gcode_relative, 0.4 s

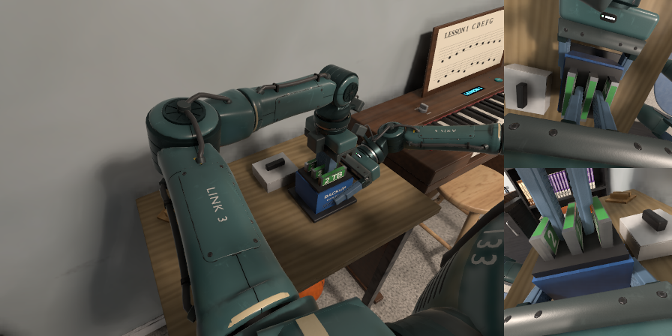R 474 -19 39, -17 92 -34, 98 18 0, 88. L 472 -10 102, 1 -1 -100, -98 -18 0, 18. Base. Camera 60 250 553, 72 -15 -68, -28 -96 -8

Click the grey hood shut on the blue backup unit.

T1 G91 G1 X0.0 Y0.0 Z0.0 A0.0 B0.0 C0.0 S78.0
T2 G91 G1 X0.9 Y0.0 Z20.3
